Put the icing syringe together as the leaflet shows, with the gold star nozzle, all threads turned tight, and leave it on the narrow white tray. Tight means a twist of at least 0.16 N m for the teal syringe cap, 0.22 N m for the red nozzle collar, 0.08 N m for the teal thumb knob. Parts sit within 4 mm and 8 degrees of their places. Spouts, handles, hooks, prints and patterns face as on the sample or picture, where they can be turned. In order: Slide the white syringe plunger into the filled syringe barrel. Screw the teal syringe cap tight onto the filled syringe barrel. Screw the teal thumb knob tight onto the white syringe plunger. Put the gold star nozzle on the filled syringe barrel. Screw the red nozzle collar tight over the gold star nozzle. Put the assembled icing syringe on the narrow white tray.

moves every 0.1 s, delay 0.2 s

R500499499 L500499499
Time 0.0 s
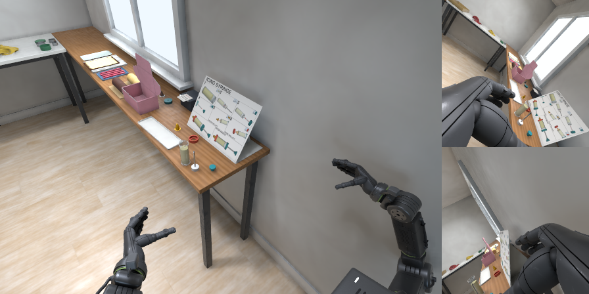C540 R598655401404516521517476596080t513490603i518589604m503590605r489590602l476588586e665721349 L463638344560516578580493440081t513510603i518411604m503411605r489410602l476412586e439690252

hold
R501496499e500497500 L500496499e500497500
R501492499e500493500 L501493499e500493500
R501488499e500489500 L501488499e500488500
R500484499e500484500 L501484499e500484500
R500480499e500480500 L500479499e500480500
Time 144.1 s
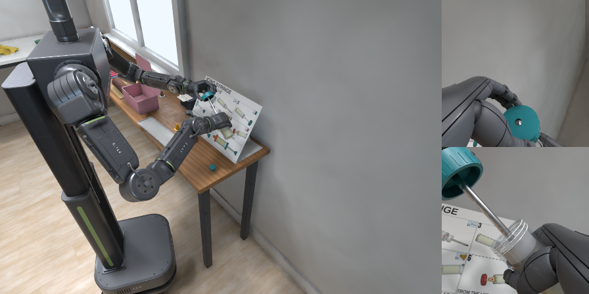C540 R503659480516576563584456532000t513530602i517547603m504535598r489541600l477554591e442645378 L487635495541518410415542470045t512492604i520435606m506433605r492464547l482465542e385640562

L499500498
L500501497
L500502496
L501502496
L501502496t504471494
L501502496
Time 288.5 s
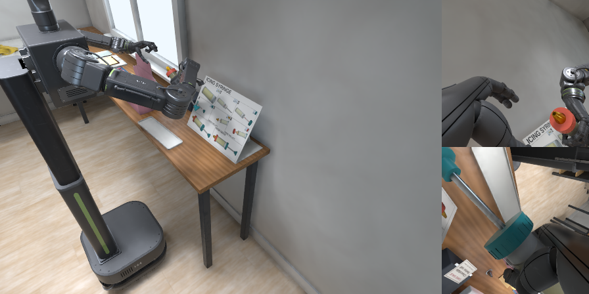C540 R452654553501550587422555470000t514531601i518548603m504537600r490541600l478553590e462617450 L412624576570556457434575491065t512500604i520422605m505422605r491467556l482467550e295602597

hold
hold
R493499496505504509500 L493498503499499501500
R489499493510509518500 L489497508497498502500
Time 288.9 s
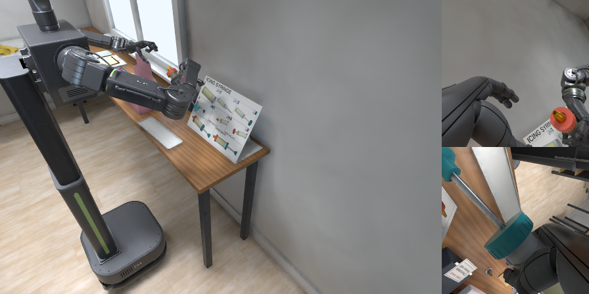C540 R452654553501549587422554470000t514531601i518548603m505537599r490541600l478553590e462618450 L413624576570557457434575491065t512500604i520422605m505422605r491467556l482467550e295601597

R486498491514514527500 L490497508
R486497489515517531500 L493498504498498501500
R486496488515519533500
R488497488513520534500
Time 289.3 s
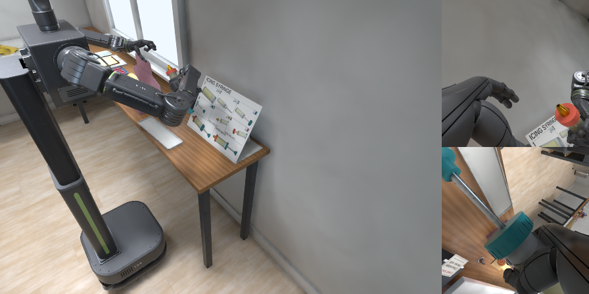C540 R449654552501540592410540483000t514531601i518548603m505536599r490541600l478553590e460622445 L410623579570557456433573488065t512500604i520422605m505422605r491467556l482467550e293599596

R489498489512521535500
R490498490510522535500
R492500490508523535500
R493502490505524535500
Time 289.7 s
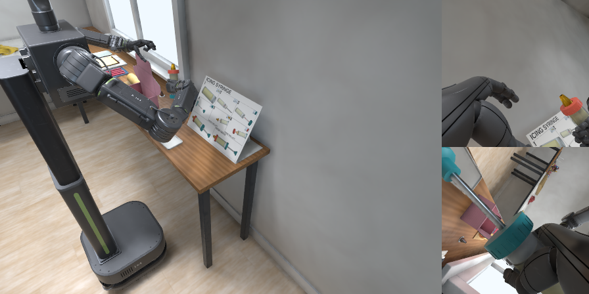C540 R445652549508529595401509505000t514531601i518548603m505536599r490541600l478553590e453631434 L410623579570557457433573487065t512500604i520422605m505422605r491467556l482467550e292599596

R493505491503524534500
R493507492502525534500 L500499498
R492509493500525534500
R492512494498525534500
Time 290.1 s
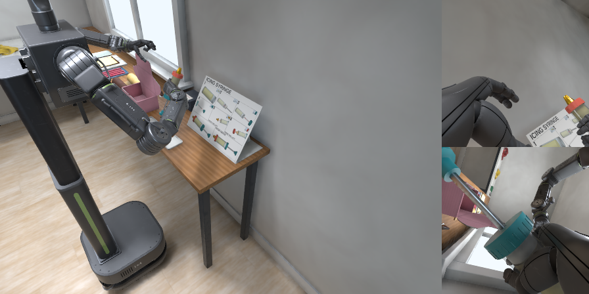C540 R443653546523529593412466533000t514531601i518548603m505536599r490541600l478553590e444640426 L410623579570556457433573487065t512500604i520422605m505422605r491467556l482467550e292599596

R491515494496525534500
R490518494494526533500
R487521495492526533500
R485523495491526532500t501520492i499491497r499500500l500499500
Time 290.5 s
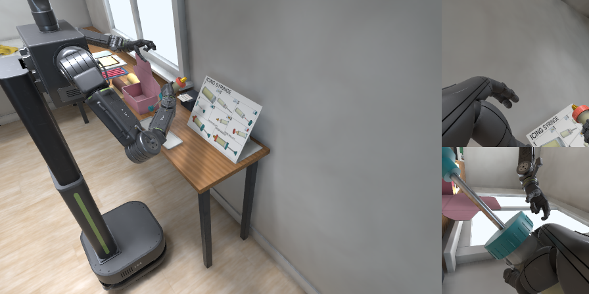C540 R442657544534540585439441553000t514531601i518548603m505536599r490541600l478553590e434646422 L410623579570557457433573487065t512500604i520422605m505422605r491467556l482467550e292599596

R483526495489526531500
R480529495487525531500
R477531495485525531500
R475532495483524530500
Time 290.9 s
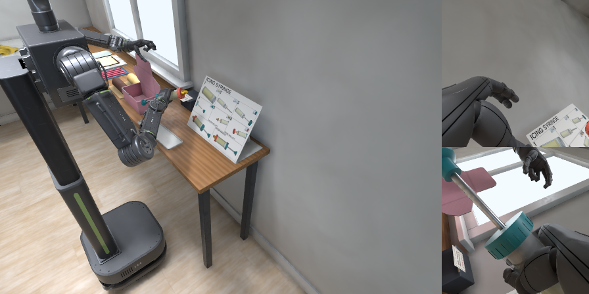C540 R438667543538564567486432572000t514531601i518548603m505536599r490541600l478553591e428650421 L410623579570557457433573487065t512500604i520422605m505422605r491467556l482467550e292599596

R472533494481524529500
R469533493479523528500
R468531493480521526500
R470529493481519523500
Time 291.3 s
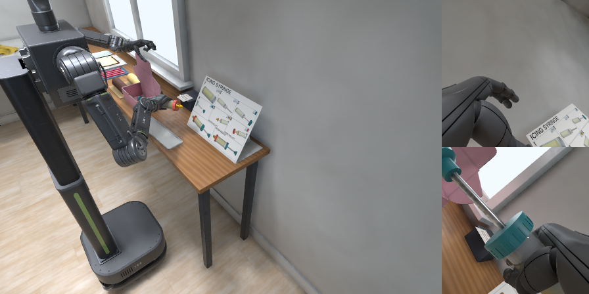C540 R430678541527585544528449581000t514531601i518548603m505536599r489541600l478553591e420655426 L410623579570557457433573487065t512500604i520422605m505422605r491467556l482467550e292599596

R476530494484515518500
R482532495488511514500e481506516
R489530496492507509500e489503509
R495525497
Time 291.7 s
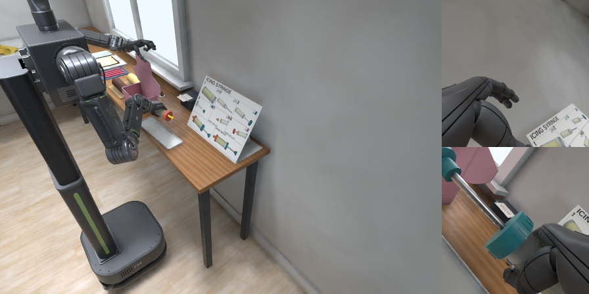C540 R421688538513596524553473581000t514531601i518548603m505536599r489541600l478553591e410660434 L410623579570556457433573487065t512500604i520422605m505422605r491467556l482467550e292599596

R498516498r500500501
hold
L499499498
Rr501498499
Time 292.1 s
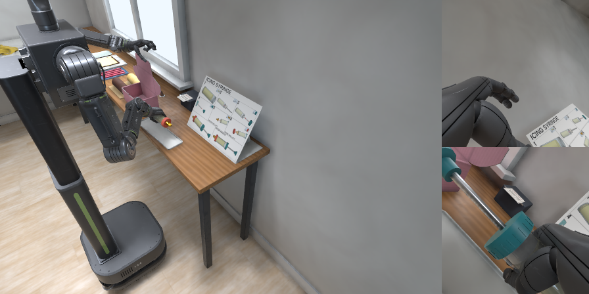C540 R418697538506598516559483579000t514531601i518548603m505536599r489542601l478553591e406661436 L410623579570556457433573487065t512500604i520422605m505422605r491467556l482467550e292599596

R500499498
hold
hold
hold
R501499499
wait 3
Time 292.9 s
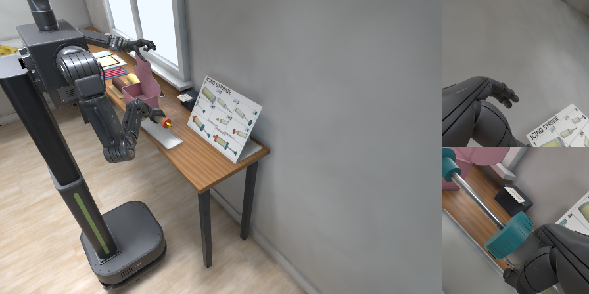C540 R418698537506598516559483579000t514531601i518548603m505536599r490542600l478553591e406661436 L410623579570556457433573487065t512500604i520422605m505422605r491467556l482467550e292599596

hold
R500504498500500499500
R500510499
R499518499499500498500
R499523500
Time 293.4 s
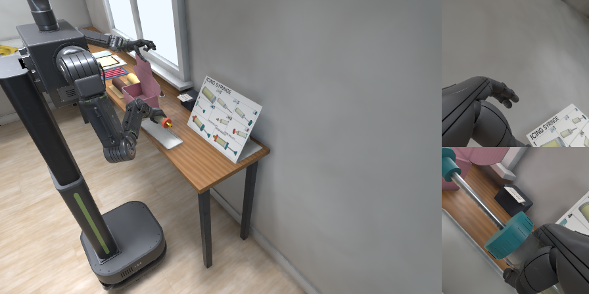C540 R418698538506598516559483579000t514531601i518548603m505536599r490542600l478553591e406661436 L410623579570556457433573487065t512500604i520422605m505422605r491467556l482467550e292599596

R499525499499501498500
R499524499
R500520498
R500516498500500500500
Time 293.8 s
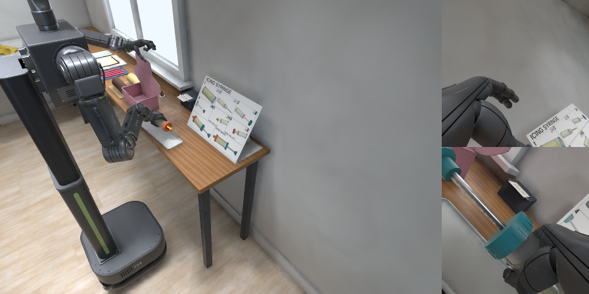C540 R418705538508598515559483579000t514531601i518548603m505536599r490541600l478553591e405661437 L410623579570556457433573487065t512500604i520422605m505422605r491467556l482467550e292599596

R500512498
R500509499
hold
R500502499t500515495i499493499r500499500
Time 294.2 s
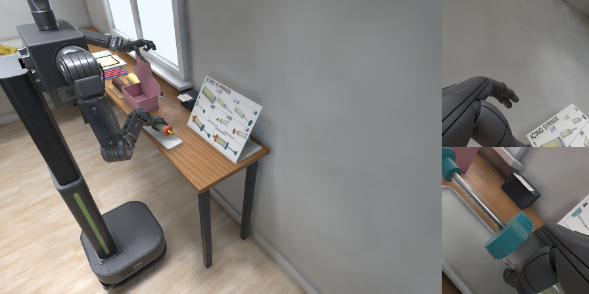C540 R418711538509598515559483579000t514531601i518548603m505536599r490541600l478553591e403662437 L410623579570556457433573487065t512500604i520422605m505422605r491467556l482467550e292599596

Rt500505499i500498500m500499500
Rt500499500i500500499m500501500r500501500l500501500
Ri500500499m500502500r500502500l500502500
Rt500500499i500501499m500503500r500503500l500503500
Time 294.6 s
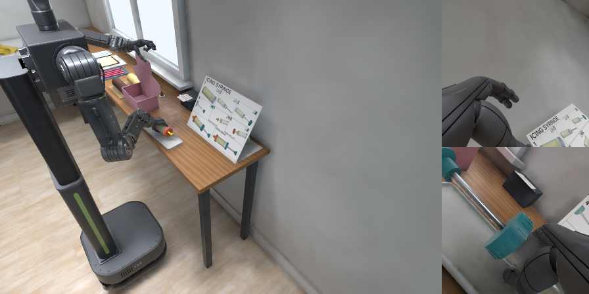C540 R418713538509598515559483579000t514530602i518549604m505536599r490542600l478553591e403662438 L410623579570556457433573487065t512500604i520422605m505422605r491467556l482467550e292599596

Rt500500499i500502500m501503500r500503500l500503500
Rt499496500i500506501m501509502r500508500l500505500
Rt499487502i500515502m501518505r500515501l499509501
Rt498482502i500517501m500521505r500519502l499512501
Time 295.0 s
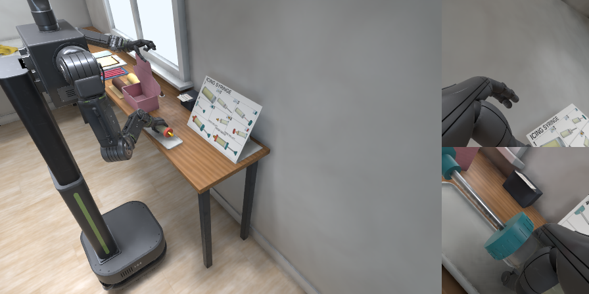C540 R418713538509598515559483579006t515527602i518551603m505539599r490544600l477556591e403662438 L410623579570556457433573487065t512500604i520422605m505422605r491467556l482467550e292599596

Rt498483502i499509501m500518504l500510500
Rt498488500m498513501r500509500l500505500
Rt499496500l500501500
Rt500504500m498503500l500499500
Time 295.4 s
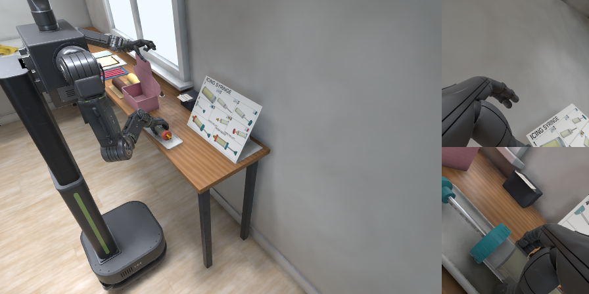C540 R418713538509598515559483579042t513509604i518567605m506561605r490563602l476568592e403662438 L410623579570556457433573487065t512500604i520422605m505422605r491467556l482467550e292599596

Rt501507500
Rt501507500
Rm500499500
hold
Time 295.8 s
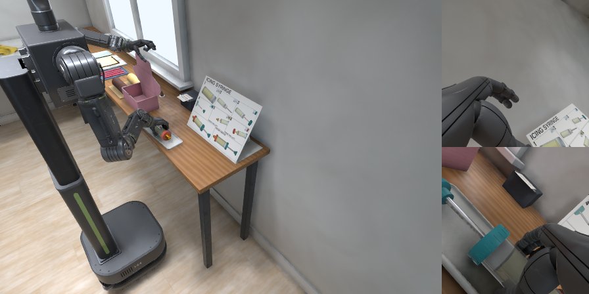C540 R418713538509598515559483579046t512508604i517567606m503568605r490567602l477569591e403662438 L410623579570556457433573487065t512500604i520422605m505422605r491467556l482467550e292599596

hold
R500497499t500498500i500503500m500503500r500503500l500503500
R500495499t500492500i500509500m500509500r500509500l501506500
R500492499t500488500i500510500m500510500r500510500l501508499
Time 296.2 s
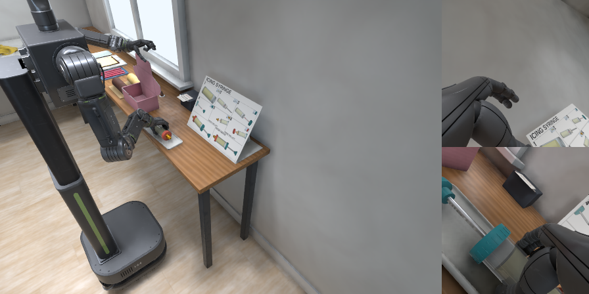C540 R418713538509598515559483579043t513511604i517567606m503567605r490567602l477569591e403662438 L410623579570556457433573487065t512500604i520422605m505422605r491467556l482467550e292599596

R499490498t500492500
R499486498
R499481497l500501500e505499498
R499471496m500501500e507499497
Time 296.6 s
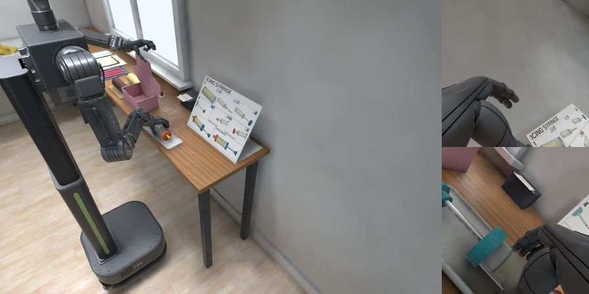C540 R418711538509598515559483579060t512502604i517576606m503576605r490576602l477576591e403662437 L410623579570556457433573487065t512500604i520422605m505422605r491467556l482467550e292599596

R498462495l499501500e507499496
R495455493t500501500e505499496
R492452491
R486452486
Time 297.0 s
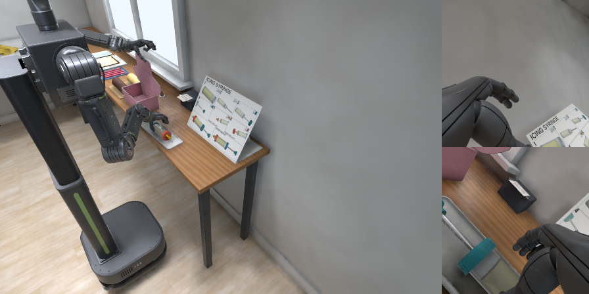C540 R418704537509598515559483579064t512500604i517577606m503577605r490577602l477578591e405661436 L410623579570556457433573487065t512500604i520422605m505422605r491467556l482467550e292599596

R480454482
R475458478e477501490
R473462478e464502489
R476469480e457501491
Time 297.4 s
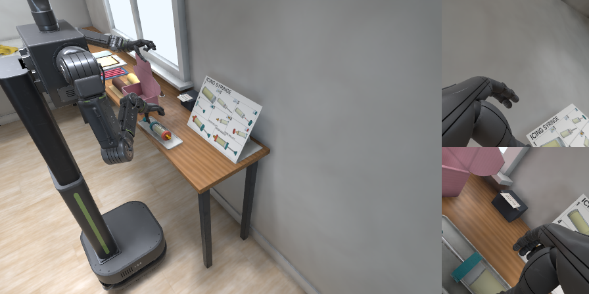C540 R414688534509598515559483579063t512501604i517577606m503578605r490577602l476578590e404661434 L410623579570556457433573487065t512500604i520422605m505422605r491467556l482467550e292599596

R482477485e460500494
R490487490e472500496
hold
hold
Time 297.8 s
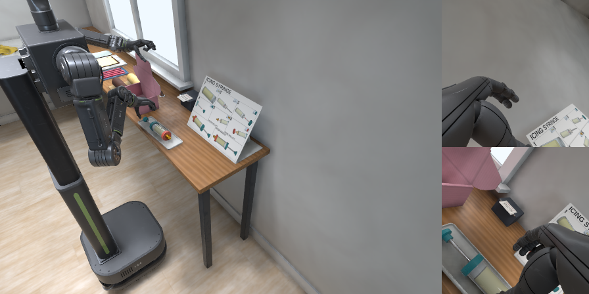C540 R406677528509598515559483579063t512501604i517577606m503578605r490577602l476579590e393662430 L410623579570556457433573487065t512500604i520422605m505422605r491467556l482467550e292599596

hold
hold
hold
hold
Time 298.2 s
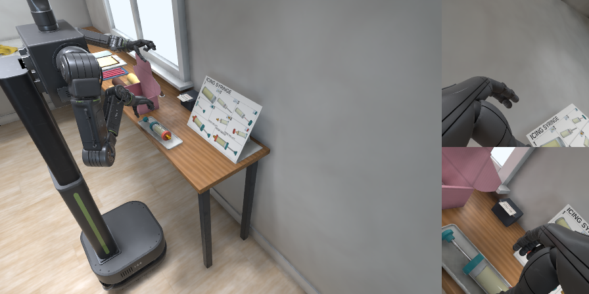C540 R405675527509598515559483579063t512501604i517577606m503578605r490577602l476579590e389662430 L410623579570556457433573487065t512500604i520422605m505422605r491467556l482467550e292599596

hold
R499499499
hold
hold
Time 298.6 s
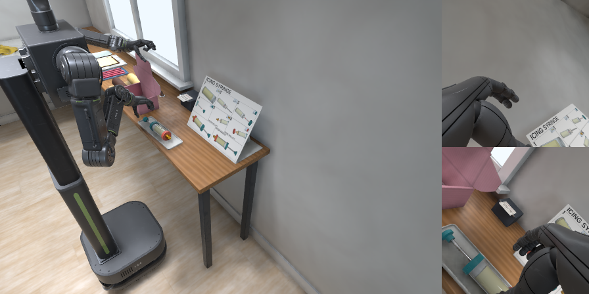C540 R405675527509598515559483579063t512501604i517577606m503578605r490577602l476579590e389662430 L410623579570556457433573487065t512500604i520422605m505422605r491467556l482467550e292599596

hold
hold
hold
hold
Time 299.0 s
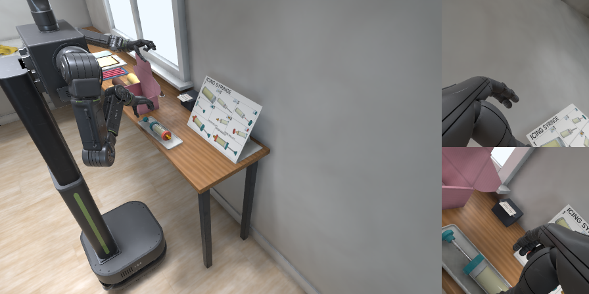C540 R405675527509598515559483579063t512501604i517577606m503578605r490577602l476579590e389662430 L410623579570556457433573487065t512500604i520422605m505422605r491467556l482467550e292599596

done
